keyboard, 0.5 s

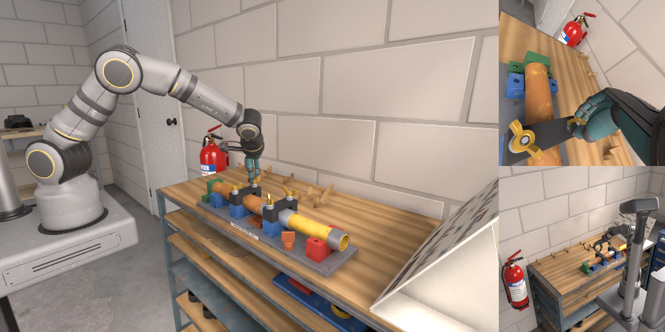R 1 279 799, 0 100 0, 16 0 99, 14, tips 13 27 104, 18 52 104, 3 54 105. Base. Camera 411, -1 28 96, 100 4 0

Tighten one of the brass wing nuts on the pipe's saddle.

> d1 w2 e24 z8 thumb -2 -16 6 index 0 12 4 middle 0 4 3
